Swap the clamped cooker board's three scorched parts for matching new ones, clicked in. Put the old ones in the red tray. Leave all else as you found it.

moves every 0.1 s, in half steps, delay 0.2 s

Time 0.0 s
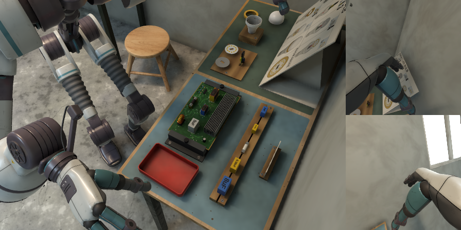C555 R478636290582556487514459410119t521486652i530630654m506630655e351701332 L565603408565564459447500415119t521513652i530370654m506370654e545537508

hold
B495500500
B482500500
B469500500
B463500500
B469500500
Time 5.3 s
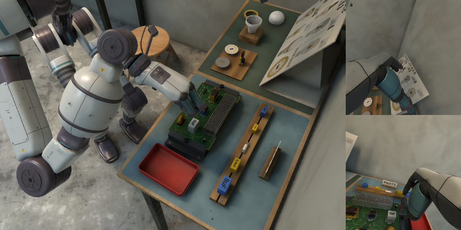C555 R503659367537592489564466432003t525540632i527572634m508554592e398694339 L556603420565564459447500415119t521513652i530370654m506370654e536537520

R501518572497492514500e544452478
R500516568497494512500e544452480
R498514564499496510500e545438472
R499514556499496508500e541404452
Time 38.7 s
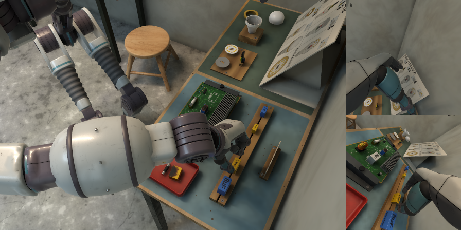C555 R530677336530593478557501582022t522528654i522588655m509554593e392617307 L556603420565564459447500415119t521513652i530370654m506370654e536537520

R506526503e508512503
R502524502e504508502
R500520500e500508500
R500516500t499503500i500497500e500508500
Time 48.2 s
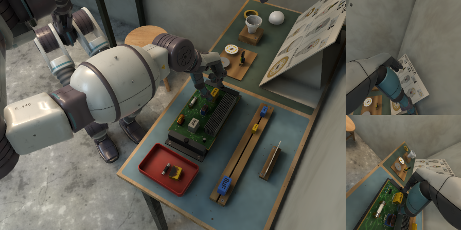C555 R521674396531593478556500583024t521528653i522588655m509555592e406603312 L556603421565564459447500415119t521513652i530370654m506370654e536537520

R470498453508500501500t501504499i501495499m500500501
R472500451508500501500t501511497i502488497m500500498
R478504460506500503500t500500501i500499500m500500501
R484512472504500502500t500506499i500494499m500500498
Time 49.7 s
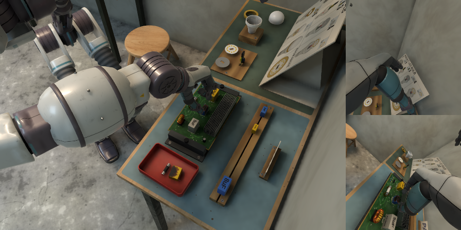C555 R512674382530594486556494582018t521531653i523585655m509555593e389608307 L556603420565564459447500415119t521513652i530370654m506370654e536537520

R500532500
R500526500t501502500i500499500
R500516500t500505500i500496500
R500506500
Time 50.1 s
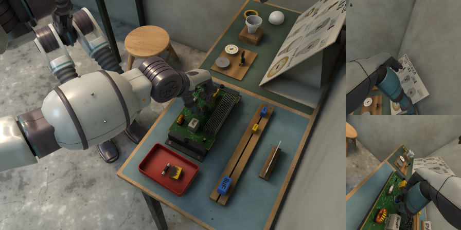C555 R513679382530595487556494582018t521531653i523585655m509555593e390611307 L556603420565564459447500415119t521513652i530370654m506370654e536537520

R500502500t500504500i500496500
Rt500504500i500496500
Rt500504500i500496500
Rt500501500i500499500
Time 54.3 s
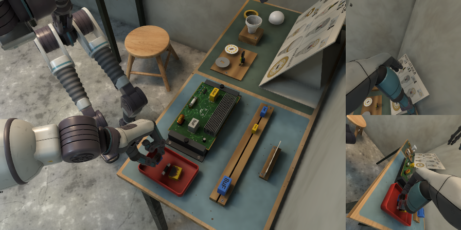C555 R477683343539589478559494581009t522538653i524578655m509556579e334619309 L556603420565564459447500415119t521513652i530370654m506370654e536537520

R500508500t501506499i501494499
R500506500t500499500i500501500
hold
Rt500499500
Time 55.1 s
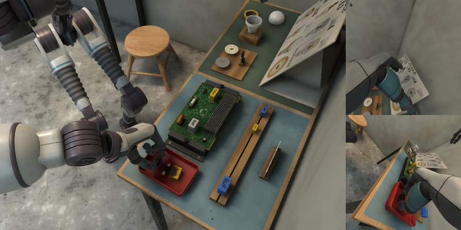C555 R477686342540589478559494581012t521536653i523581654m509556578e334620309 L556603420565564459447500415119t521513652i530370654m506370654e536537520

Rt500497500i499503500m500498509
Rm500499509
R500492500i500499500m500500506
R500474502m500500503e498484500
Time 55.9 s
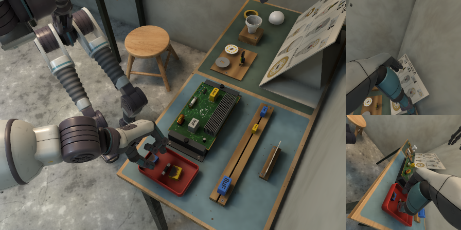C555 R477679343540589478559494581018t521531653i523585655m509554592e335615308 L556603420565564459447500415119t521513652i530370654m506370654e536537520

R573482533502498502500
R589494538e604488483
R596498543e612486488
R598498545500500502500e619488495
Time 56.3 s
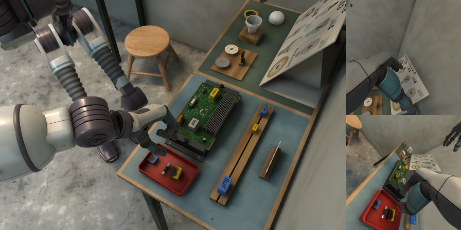C555 R490671349539590479558494581018t521531653i523585655m509555593e353611305 L556603420565564459447500415119t521513652i530370654m506370654e536537520

R598500545502498502500e618492501
R598502545e616498507
R598502545502500500500e613498512
R598500545502500500500e613498518
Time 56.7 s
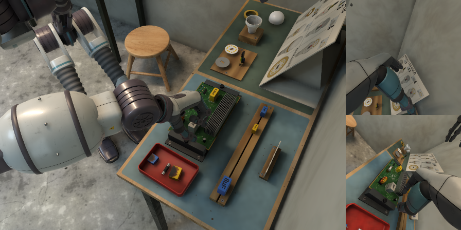C555 R512671359537591481557494582018t521531653i523585655m509555593e379609305 L556603421565564459447500415119t521513652i530370654m506370654e536537519

R598498543500498500500e606500522
R598502543500498500500e606502528
R598500543502498500500e603500534
R594498543
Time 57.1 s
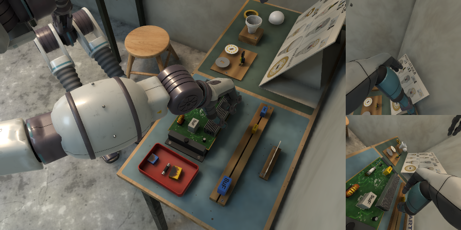C555 R533671369536592482557494582018t521531653i523585655m509555593e403609310 L556603420565564459447500415119t521513652i530370654m506370654e536537520

R585504540
R569516532500500500500
R552526521e550516525
R529532511e529514515
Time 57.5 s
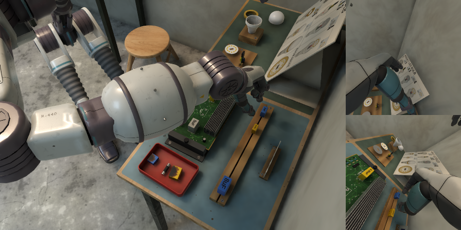C555 R553672379535592483556494583018t521531653i523585655m509555593e422611318 L556603421565564459447500415119t521513652i530370654m506370654e536537519

R512528505e510514505
R504514500e504508502
hold
hold
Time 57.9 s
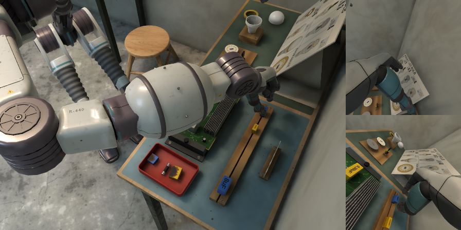C555 R559678381535592483556494582018t521531653i523585655m509555593e426614320 L556603420565564459447500415119t521513652i530370654m506370654e536537520

hold
hold
R498516502500498500500
R498530502
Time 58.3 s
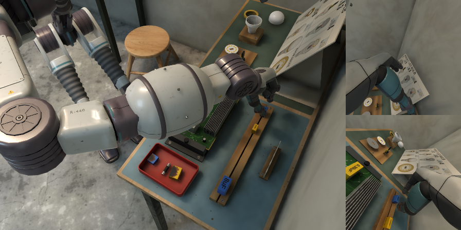C555 R559678381535592483556494582018t521531653i523585655m509555593e426614320 L556603420565564459447500415119t521513652i530370654m506370654e536537520

R498534500
R500526500t500502500i500499500
R500516500t500505500i500496500
R500506500t500505500
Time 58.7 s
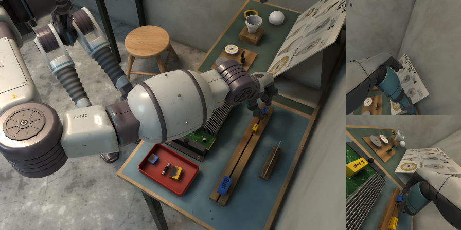C555 R558684381535592484556494583018t521531653i523585655m509555593e426618320 L556603420565564459447500415119t521513652i530370654m506370654e536537520

Rt500505500i501495500
Rt500504500i501495500
Rt500504500
Rt500504499i500496499m500500499
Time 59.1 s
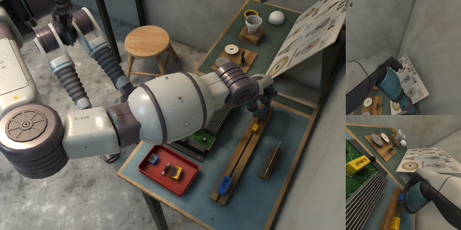C555 R558685381535592483555494583011t521536653i523580655m509555593e426619320 L556603420565564459447500415119t521513652i530370654m506370654e536537520

Rt501509497i501491497m500499496
Rt502514496i502487496
Rm500500496
Rt501514496i502487496m500500496
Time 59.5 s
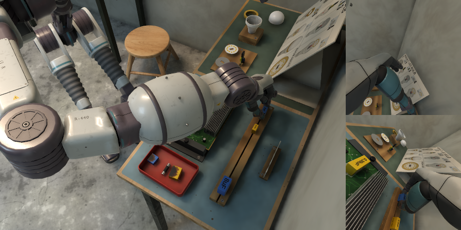C555 R558685381535592483555494583008t521538653i523579654m509554590e426619320 L556603420565564459447500415119t521513652i530370654m506370654e536537520

R500498500m500500496
R500488500m500500496
R498474500e498482498
R488456501m500500496e489468493
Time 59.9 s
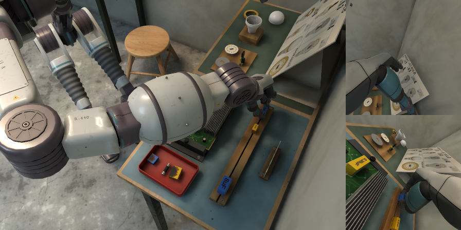C555 R558684381535592483555494583008t521538653i523579654m509554585e426618320 L556603420565564459447500415119t521513652i530370654m506370654e536537520

R472444501e477462488
R450442501m500500496e460460480
R429452504e440462472
R411470504e428470469
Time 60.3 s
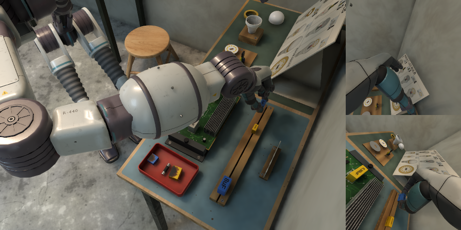C555 R552673381535592483555494583008t521538653i523579654m509554581e421610317 L557603421565564459447500415119t521513652i530370654m506370654e536537520

R399488503t502513497m500502498e421482469
R396496500e416490470
R398498501502500502500e416490474
R407502502e422492479
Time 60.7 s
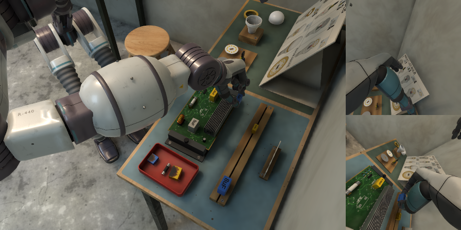C555 R531669382536592483556494583009t521538653i523579654m509556579e404605310 L556603420565564459446500416119t521513652i530370654m506370654e536537520

R421508503e433494484
R444524503
R468538501
R486542501
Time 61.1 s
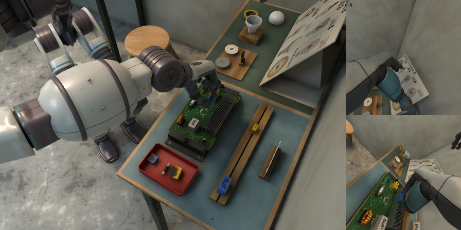C555 R514671382536592483556494583009t522538653i523579654m509556578e390605307 L556603421565564459447500416119t521513652i530370654m506370654e536537520

R496530500
R500516500
hold
hold
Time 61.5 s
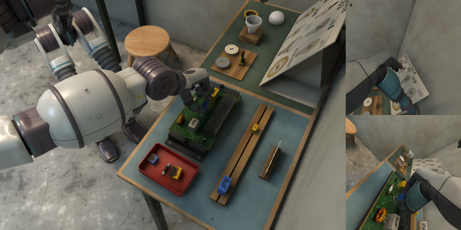C555 R512677382535592484556494583009t522538653i523579654m509556578e389609306 L556603420565564459447500415119t521513652i530370654m506370654e536537520

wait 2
R498502500498500500500
R496504498498502500500
R498506498498502500500
R498508500
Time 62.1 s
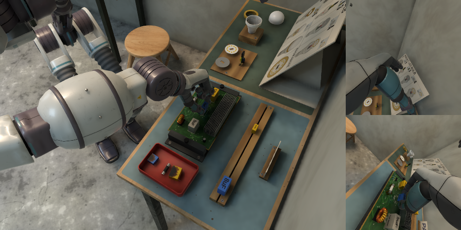C555 R512678382535592483556494583009t522538653i523579654m509556578e388609306 L556603420565564459447500415119t521513652i530370654m506370654e536537520

R500508500
R500508500
R500506502
R502504504
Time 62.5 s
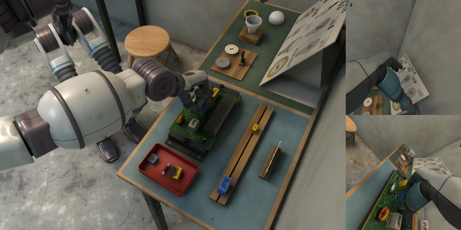C555 R512679382535592482556495582009t522538653i523579654m509556578e389610306 L556603420565564459447500415119t521513652i530370654m506370654e536537520

R503504506
hold
R502502502
hold
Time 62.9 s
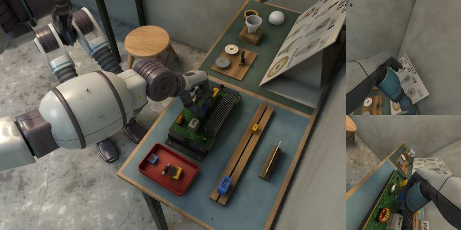C555 R512680382535592482556495582009t521538653i523578654m509556578e389610306 L556603420565564459447500415119t521513652i530370654m506370654e536537520

hold
hold
hold
R500506500t503522493i503481494m500499501
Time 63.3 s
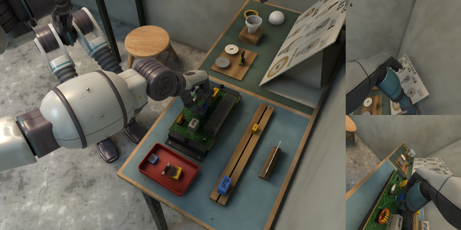C555 R513680382535592482556495582009t521538653i523578654m509556578e389610306 L556603420565564459447500415119t521513652i530370654m506370654e536537520

R500510500t505529489i505473490
R500512500t505530489
R500514500e502502500
R500516500
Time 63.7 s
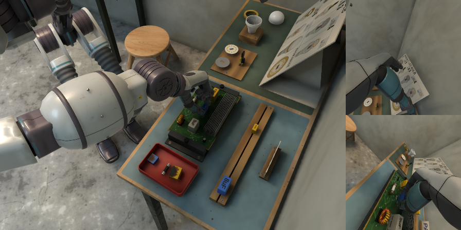C555 R512680382535592482556495582008t521539653i524578654m509555579e389611306 L556603420565564459447500415119t521513652i530370654m506370654e536537520

R500518500m500501499
R500520500
R502524500
R502526500t504528490i503471489
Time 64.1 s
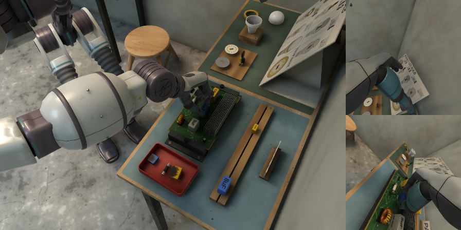C555 R512681382535592482557495582007t520540652i525579654m509556579e389611306 L556603421565564459447500415119t521513652i530370654m506370654e536537520

R502528500
hold
hold
R502518500
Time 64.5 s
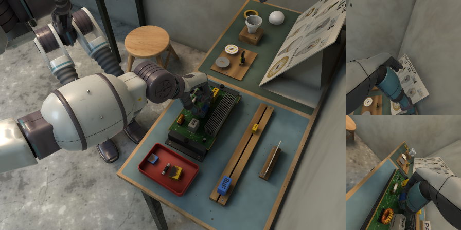C555 R512682382536592482557494582008t519539652i523579654m509556578e389612306 L556603421565564459447500415119t521513652i530370654m506370654e536537520

R502512500
R502506500
R500502500
R500502500
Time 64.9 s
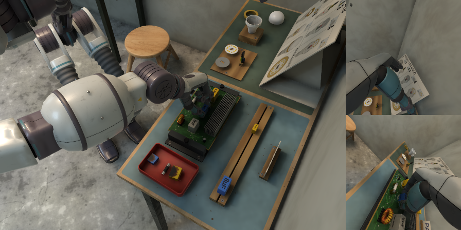C555 R512682382535592482557494582008t519539652i523579654m509556578e389612306 L556603421565564459447500415119t521513652i530370654m506370654e536537520

hold
R500502502
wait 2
R500498500
R500496498
hold
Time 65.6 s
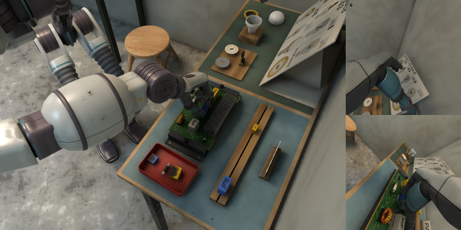C555 R512682382535592482556495582008t520539652i523579654m509556578e389611306 L556603420565564459447500415119t521513652i530370654m506370654e536537520

hold
hold
hold
hold
R500500500
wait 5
Rt503528490i505471489
hold
Rt502520494i504479494
Rt501506499i501494499
Rt500499500i500501500
hold
Rt500500499i499501499
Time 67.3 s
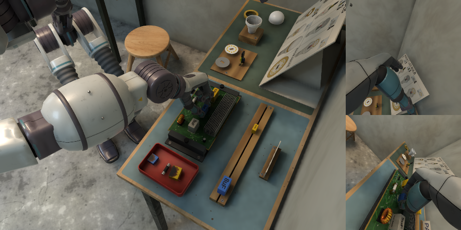C555 R512681382535592482556495582010t520538653i524580655m509556578e389611306 L556603421565564459447500415119t521513652i530370654m506370654e536537520

Rt500500499
Rt500497500i499503500
Rt500496500i499503500
R500496500i499503500
R500482500t501497500i500501500m500499505
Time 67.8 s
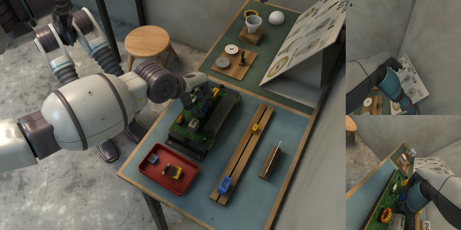C555 R512681382535592482556495582014t520535652i523583654m509556578e389611306 L556603420565564459447500415119t521513652i530370654m506370654e536537520

R500464498t501496500i500502500m500499507
R494444495t501493501i499505500m500500507
R487428491t501491501i499509500m499500508e478456500
R474418480t501489501i499511500m499500507e460454498
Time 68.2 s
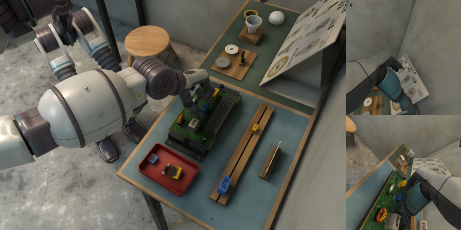C555 R512674382535592482556495582020t521530653i522586654m509555584e388608306 L557603420565564459447500415119t521513652i530370654m506370654e536537520

R464416473t500489500i499511500m500498505e444456497
R459422468t500489500i500510500m500499503e440464499
R461428468t500492500i500507500e440470499
R466440473m500500501e450480499
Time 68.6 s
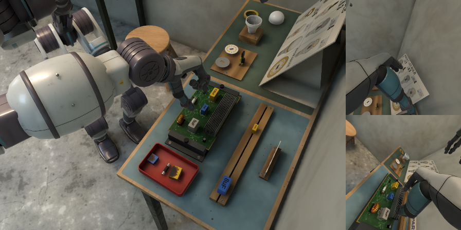C555 R505656376535592482556495583039t521517653i521599655m509554592e377598306 L556603420565564459447500415119t521513652i530370654m506370654e536537520

R474452478e462488499
R481462484m500500501e474490502
R489476489e480490500
R495490493
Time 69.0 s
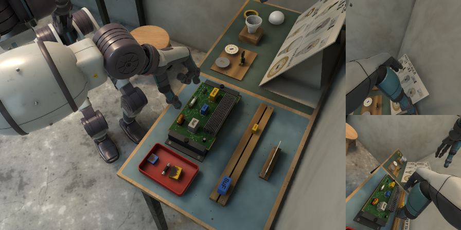C555 R499645371535592482556495583046t522513653i521603654m508554592e368595306 L556603420565564459447500415119t521513652i530370654m506370654e536537520

hold
hold
hold
hold
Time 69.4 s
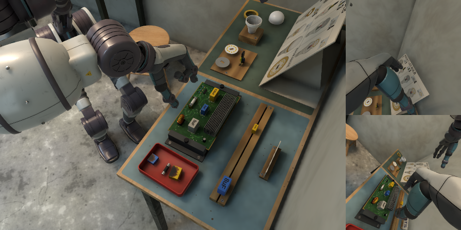C555 R498644371535592482556495583046t522512653i521603654m508554593e367594306 L556603420565564459447500415119t521513652i530370654m506370654e536537520

hold
hold
hold
hold
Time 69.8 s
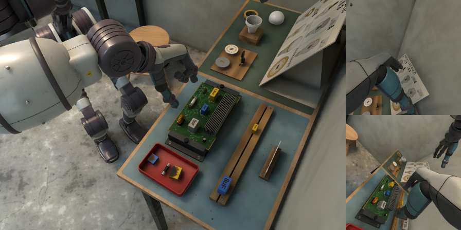C555 R498644371535592482556495583046t522512653i521603654m508554593e367594306 L556603420565564459447500415119t521513652i530370654m506370654e536537520

hold
hold
hold
hold
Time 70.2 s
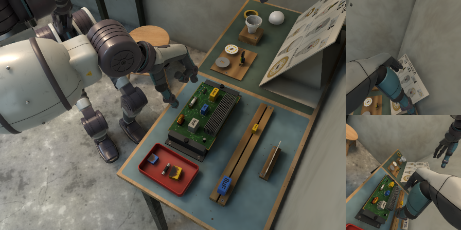C555 R498644371535592482556495583046t522512653i521603654m508554593e367594306 L556603420565564459447500415119t521513652i530370654m506370654e536537520

done
